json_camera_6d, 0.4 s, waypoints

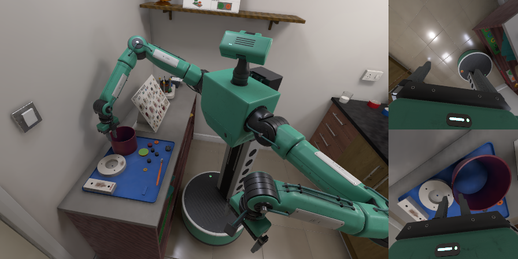R -477 46 1079, -5 77 64, 46 -55 70, 27. L 142 307 569, -6 77 63, -52 -57 64, 110. Base. Camera 900, 7 -77 -63
{"right": {"position": [-0.477, 0.046, 1.079], "rotation": [-0.884, -0.332, 0.328, 0.464, -0.546, 0.698], "gripper": 0.027}, "left": {"position": [0.142, 0.307, 0.569], "rotation": [-0.849, 0.291, -0.440, -0.524, -0.566, 0.637], "gripper": 0.110}, "base": [0.000, 0.000, 0.000]}

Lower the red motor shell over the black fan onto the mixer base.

{"right": {"position": [-0.478, 0.051, 1.083], "rotation": [-0.884, -0.335, 0.327, 0.464, -0.542, 0.701], "gripper": 0.027}, "left": {"position": [0.143, 0.306, 0.569], "rotation": [-0.850, 0.291, -0.440, -0.524, -0.565, 0.638], "gripper": 0.110}, "base": [0.000, 0.000, 0.000]}
